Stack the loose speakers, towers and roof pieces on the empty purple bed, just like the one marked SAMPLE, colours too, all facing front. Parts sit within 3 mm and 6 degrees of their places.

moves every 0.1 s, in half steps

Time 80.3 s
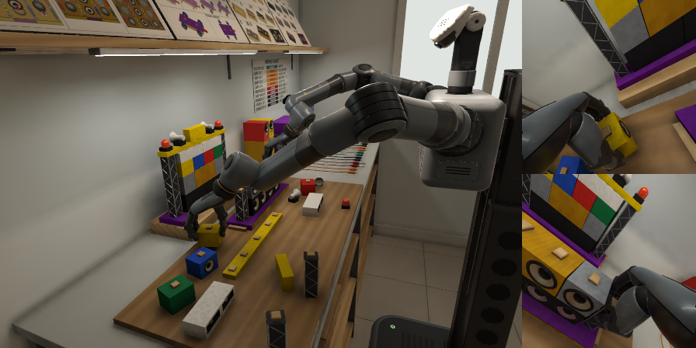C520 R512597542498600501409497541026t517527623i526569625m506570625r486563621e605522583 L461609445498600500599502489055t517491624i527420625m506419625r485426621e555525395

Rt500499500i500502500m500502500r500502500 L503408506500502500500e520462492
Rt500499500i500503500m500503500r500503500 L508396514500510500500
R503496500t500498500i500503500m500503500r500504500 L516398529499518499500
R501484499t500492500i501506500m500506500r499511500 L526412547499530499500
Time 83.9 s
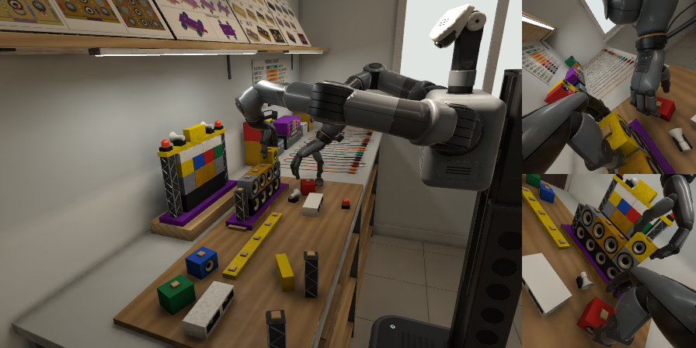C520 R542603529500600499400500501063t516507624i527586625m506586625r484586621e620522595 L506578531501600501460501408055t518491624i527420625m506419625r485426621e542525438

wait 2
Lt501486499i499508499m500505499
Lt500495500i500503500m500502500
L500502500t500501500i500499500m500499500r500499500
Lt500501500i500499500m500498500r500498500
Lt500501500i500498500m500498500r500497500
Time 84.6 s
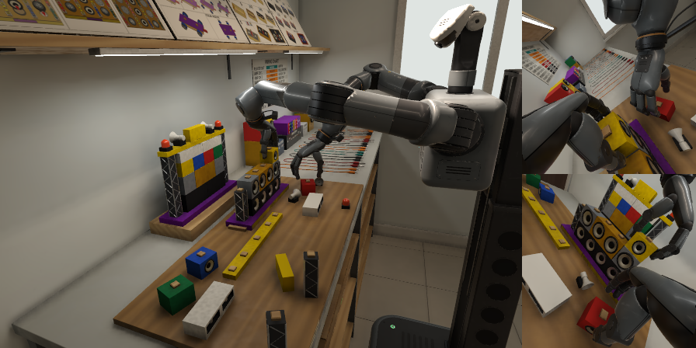C520 R542603530500600499400500501063t516507624i527586625m506586625r484586621e620522595 L506579531501600501460501408059t517494624i527418625m506418625r485425621e542525438

L500498500t500502500i500498500m500497500r500497500
L499484499t500505500i501493500m500493500r499493500
L499466496500498500500t500507500i501491500m500491500r499486500
L495448483500494500500t500503500r499487500
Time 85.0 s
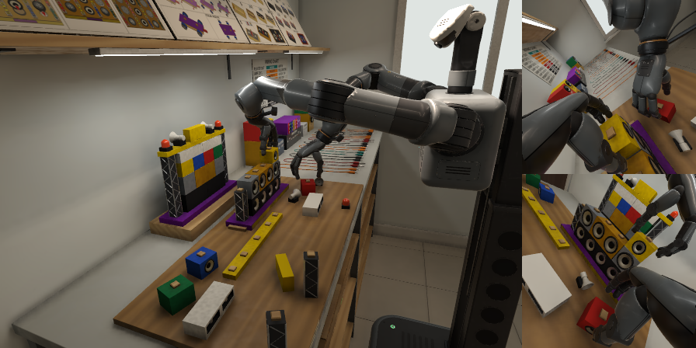C520 R542603530500600499400500501063t516507624i527586625m506586625r484586621e620522595 L505574531501600501461501408072t517499624i527410625m506410625r484414622e542524437

L488438467500488500500t500496500i500502500m500502500r500496500
L476454443500480500500t500496500i500504500m500502500e513470449
L468482420500474500500t500491500i499507500m500504499
L464506407500468500500t500497500i500501500m500502500
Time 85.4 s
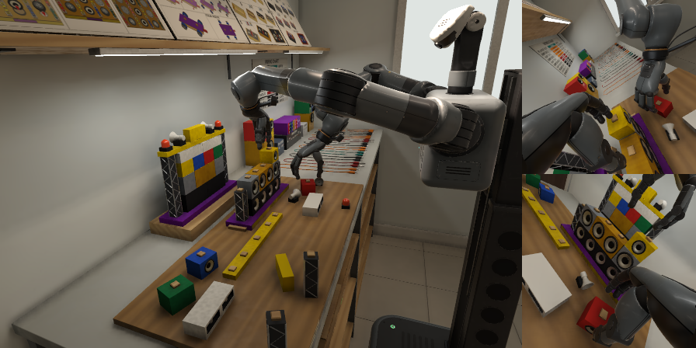C520 R542603530500600499400500501063t516507624i527586625m506586625r484586621e620522595 L500566517500600501477501403063t517493624i527415625m506412624r484413621e544519426

L462524399500466500500t500494500i500503500m500502500
L460532397500464500500t500501500i500499500e525498419
L460532400499464501500i500499500e529496429
L460530400497466500500e530500436
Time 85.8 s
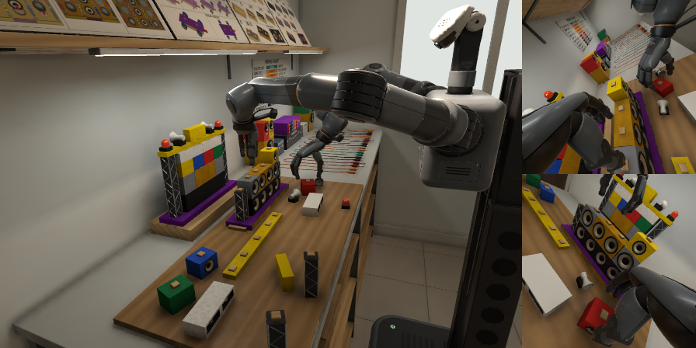C520 R542603530500600499400500501063t516507624i527586625m506586625r484586621e620522595 L491573494500600501505501400062t517492624i527414625m506414625r484413621e550519408

L462530399499466499500e528506440
L460530397500464500500e531506443
L460532397499464501500e530506450
L460530397499464501500e528506457
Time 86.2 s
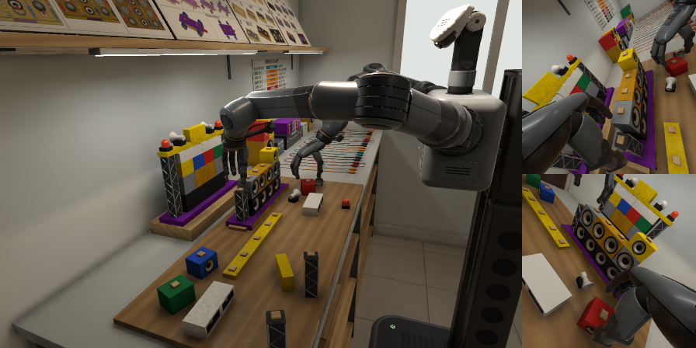C520 R542603530500600499400500501063t516507624i527586625m506586625r484586621e620522595 L483579474500600501528501404062t517493624i527414625m506414625r484413621e556520395

L459530398500464500500e529506461
L460530400500466500500
L460532400499466501500
L460532397499464501500
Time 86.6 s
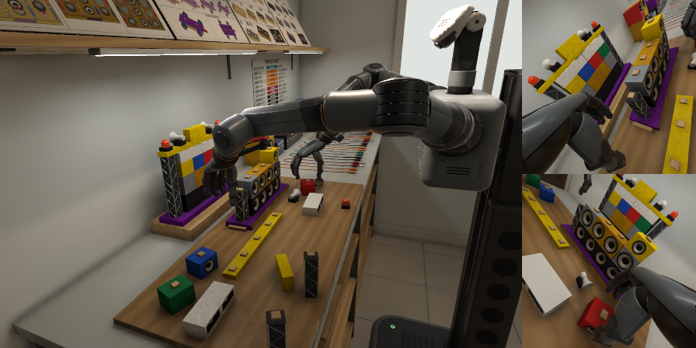C520 R542603530500600499400500501063t516507624i527586625m506586625r484586621e620522595 L473587449499600501556501417062t517493624i527414625m506414625r484413621e561522388

L460530397500464500500
L460530400500464500500
L460530403499466501500e509504492
L465528414499470501500e503502497
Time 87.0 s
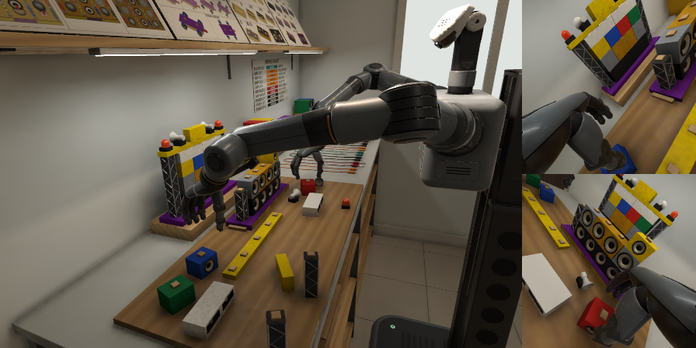C520 R542603530500600499400500501063t516507624i527586625m506586625r484586621e620522595 L464594426499600501576501435062t517493624i527414625m506414625r484413621e564524385

L474524431499476501500
L486532459499484501500
L492534483
L497528494500498500500
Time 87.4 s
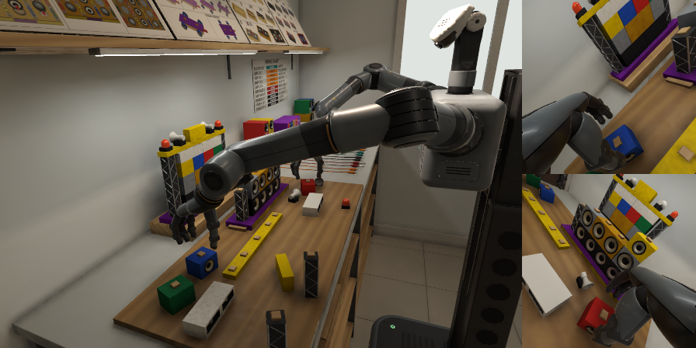C520 R542603529500600499400500501063t516507624i527586625m506586625r484586621e620522595 L461600419499600500582501443062t517493624i527414625m506414625r484413621e563526385

L499516499
L501508501
hold
L501500501
hold
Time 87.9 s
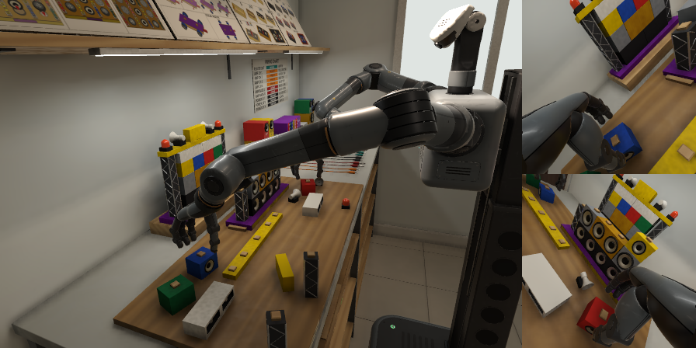C520 R542603530500600499400500501063t516507624i527586625m506586625r484586621e620522595 L461602418499600500582501443062t517493624i527414625m506414625r484413621e563527385

hold
L501512501
L503526503
L503534503
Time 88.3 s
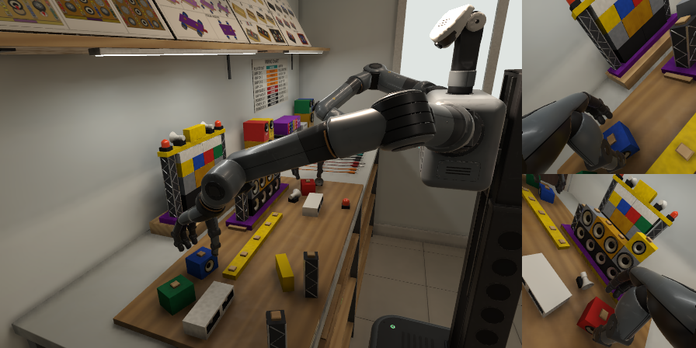C520 R542603530500600499400500501063t516507624i527586625m506586625r484586621e620522595 L461606419499600500582501443062t517493624i527414625m506414625r484413621e562527385

L503538500t500498500i500503500m500503500r500502500
L501534499t500496500i500505500m500505500r500504500
L500528500m500505500
L500514500499500501500t500496500i500505500m500505500r500504500
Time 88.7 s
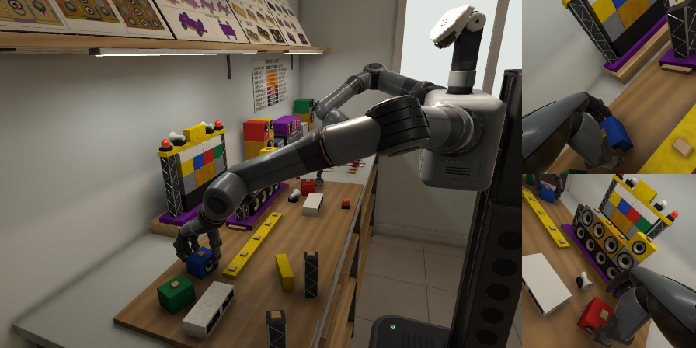C520 R542603530500600499400500501063t516507624i527586625m506586625r484586621e620522595 L461613419499600500582501443055t517489624i527418625m506418625r484416621e560530386

Lt500496500i500505500m500505500r500505500
Lt500496500i500505500m500505500
Lt500496500i500505500m500505500r500505500
L500500500t500501500i500505500m500501500r500505500
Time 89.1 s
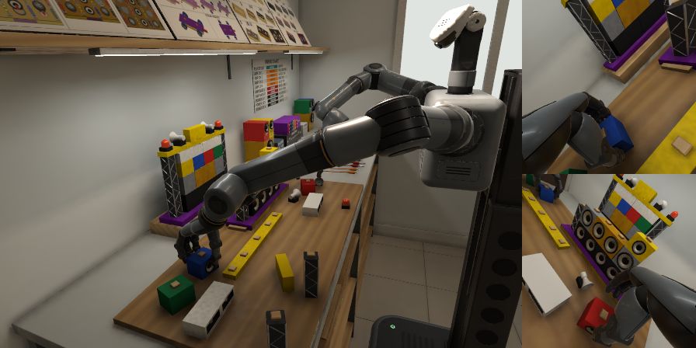C520 R542603530500600499400500501063t516507624i527586625m506586625r484586621e620522595 L461613419499600500582501443048t517487624i526423625m506423625r485422621e560530386

Lt500494499i500503499m500501499r501507499
Lt501486498i500505499m500503499
L500498500t501479497i499507499m500505499r500503499
L500484500t501481497i499508499
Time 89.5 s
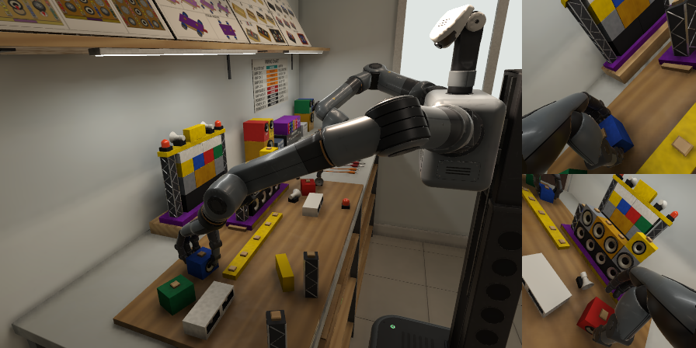C520 R542603530500600499400500501063t516507624i527586625m506586625r484586621e620522595 L461613419499600500582501443045t517485623i526424625m506424624r485424621e560530386

L501464501t501480497i499511499m500506499e507480499
L504436507t500481497e511474495
L507414519
L515408536500498500500
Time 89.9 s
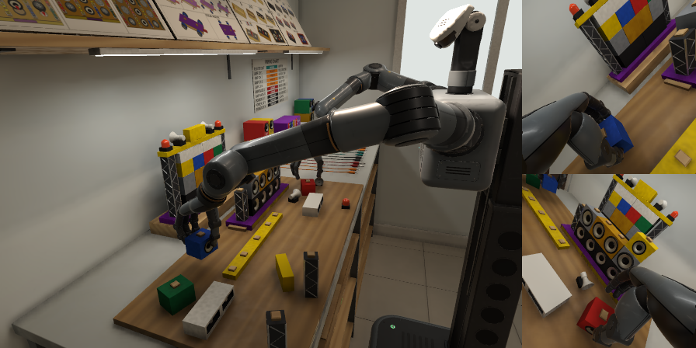C520 R542603530500600499400500501063t516507624i527586625m506586625r484586621e620522595 L462600421498600500582501443045t517485623i526424625m506424625r485424621e564525385

L523412556500496500500
L531426576499496499500
L537444594499494499500
L540460606500494500500
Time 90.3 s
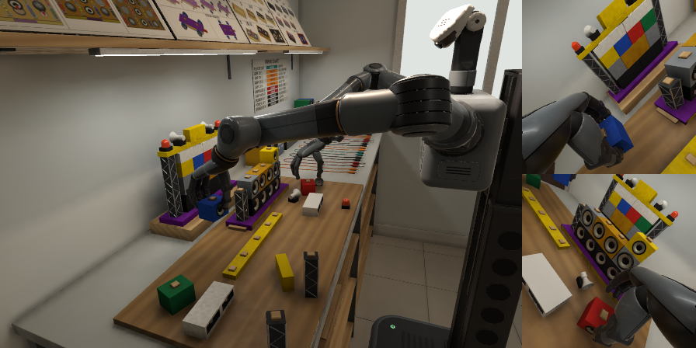C520 R542603530500600499400500501063t516507624i527586625m506586625r484586621e620522595 L469584437499600499584501446045t517485623i526424625m506424625r485424621e567521383

L542468609501494499500
L544472610501494499500e487482521
L544472610500494500500
L544472610500494500500
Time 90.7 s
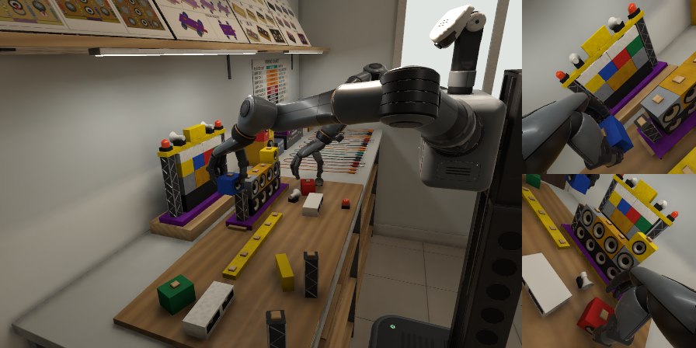C520 R542603530500600499400500501063t516507624i527586625m506586625r484586621e620522595 L478577461499600500587501450045t517485623i526424625m506424625r485424621e564518387

L544472610501494499500
L542472611501494499500
L544474610500494500500e467478556
L544472610501494501500e471472563
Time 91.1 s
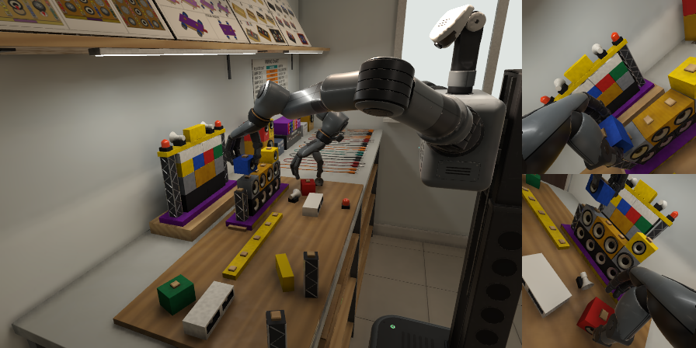C520 R542603530500600499400500501063t516507624i527586625m506586625r484586621e620522595 L489570489499600500589501455045t517485623i526424625m506424625r485424621e558514397

L542472609501494501500e471474569
L542474606500494500500e473478573
L540478597501494499500e478480573
L531498576e483490560
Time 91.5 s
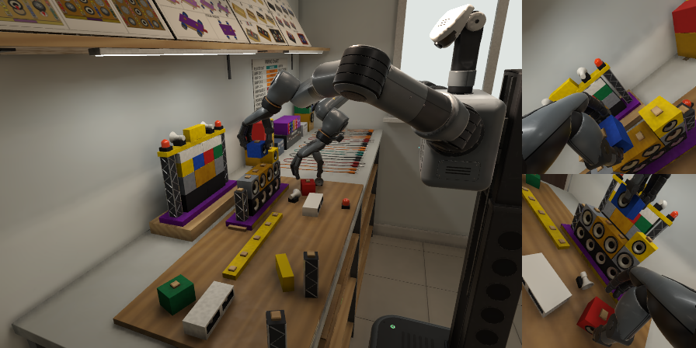C520 R542603530500600499400500501063t516507624i527586625m506586625r484586621e620522595 L498565511499600501591501459045t517485623i526424625m506424625r485424621e552509413

L520520553500498500500
L511534529t502481497i499510498r500502500
L504538510
L501530501
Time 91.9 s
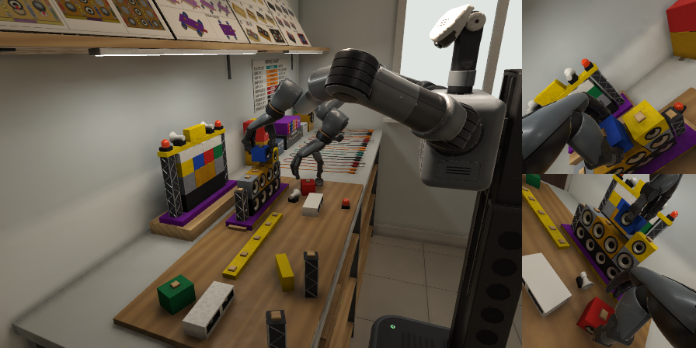C520 R542603530500600499400500501063t516507624i527586625m506586625r484586621e620522595 L500573517500600500592500460045t517485623i526424625m506424625r485424621e549510420

L501518499
L501508499
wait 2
L500500500
hold
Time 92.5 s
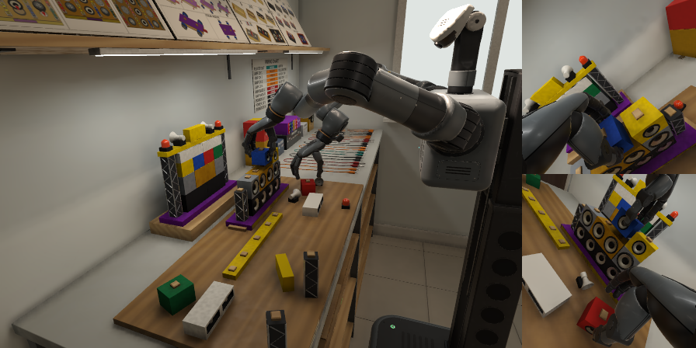C520 R542603530500600499400500501063t516507624i527586625m506586625r484586621e620522595 L500574516499600500592501460045t517485623i526424625m506424625r485424621e549511420

hold
R501512499503500500500 L503502506
R501524499 L504504510501500501500
R500534500 L503504511
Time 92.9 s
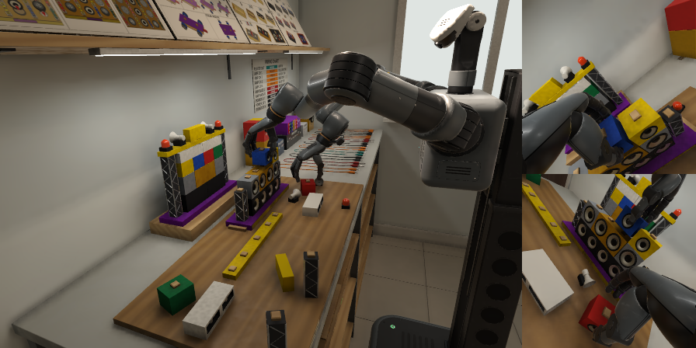C520 R542607530500600500400500501063t516507624i527586625m506586625r484586621e618523594 L500575518499600501592501460045t517485623i526424625m506424625r485424621e548511421

R500536500t501504500i500497500m500497500r500497500 L503506509
R500532500t501506500i500495500m500495500r500495500 L501508504
R500526500m500495500 L500512500
R500514500t500505500i500495500m500495500r500495500 L501512499
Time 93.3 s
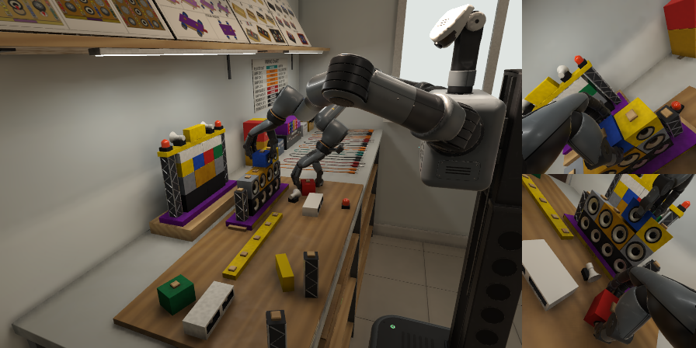C520 R542613530500600500400500501054t517512624i527582625m506582625r484582621e616526594 L500577519499600501592501460045t517485623i526424625m506424625r485424621e548512422

R501504499t500504500i500495500m500495500r500495500 L501512499
Rt500504500i500495500m500495500r500495500
Rt500504500i500495500m500495500r500495500
Rt500502500i500499500m500499500r501494500
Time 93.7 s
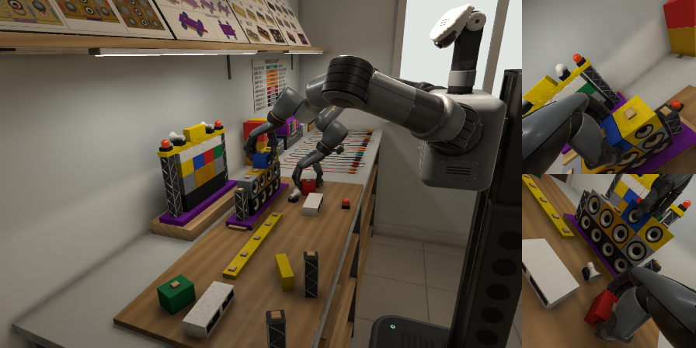C520 R542613529500600500400500501047t517513624i526577625m506577625r485577621e616526594 L500578519499600501592502460045t517485623i526424625m506424625r485424621e547513422

Rt500510499i500496499m500498499r500499500
Rt501517498i499492499m500497499r500498500
Rt501520497i499491499m500496499
Rt501520497i499489499m500494499 Lt501486498i500508499m500505499
Ri499489498r500497499 Lt500495500i500503500m500502500r500501500
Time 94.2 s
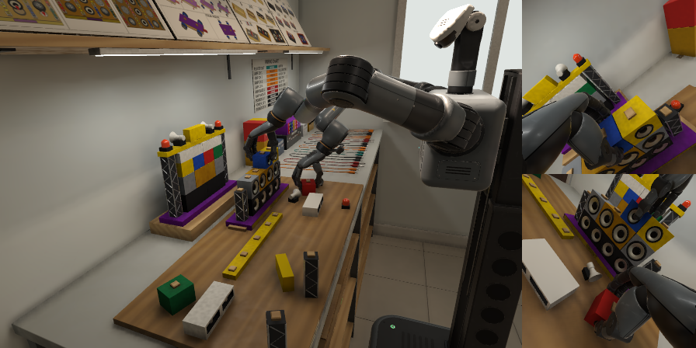C520 R542613529500600500400500501045t517515624i526577625m506577625r485577621e616526594 L500578519499600501592502460045t517486623i526424625m506424625r485424621e547513421

L500498500t500501500i500499500m500499500r500499500
Lt500501500i500499500r500498500
Lt500501500i500498500m500498500r500497500
Lt500502500i500498500m500497500r500497500
L500496500t500505500i501493500m500494500r499494500
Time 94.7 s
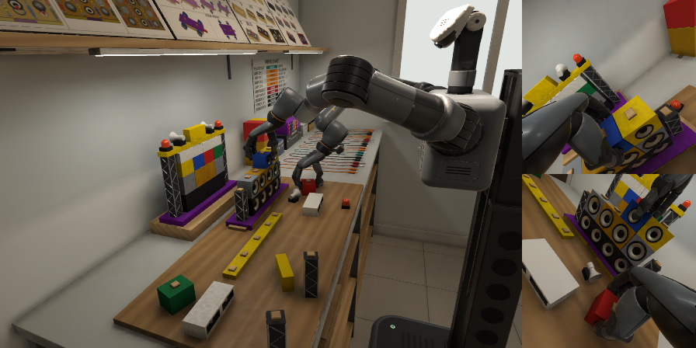C520 R542613529500600500400500501045t517515624i526576625m506577625r485577621e616526594 L500578519499600501592501460051t517489624i526421625m506421625r484420621e547513422

L500484500t500507500i501492500m500492500r499492500e506488500
R500498500 L499466496t500504500e510482496
R500482500e503484497 L493446481e515480481
R500460500 L485438461500502500500r500499500
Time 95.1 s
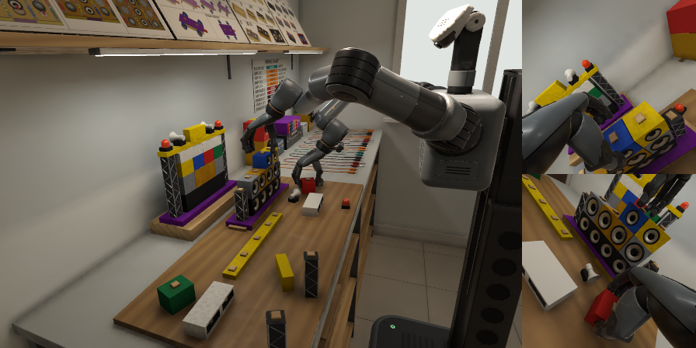C520 R542611530500600500400500501045t517515624i526576625m506577625r485577621e616525594 L499569516499600501591502460063t517493624i527414625m506414625r484413621e549510420

R501432499 L478454433500506500500
R500410497 L469484406500508500500
R494396494 L462510393500508500500e528516422
R490394490500502500500 L456526387499508499500e532518426
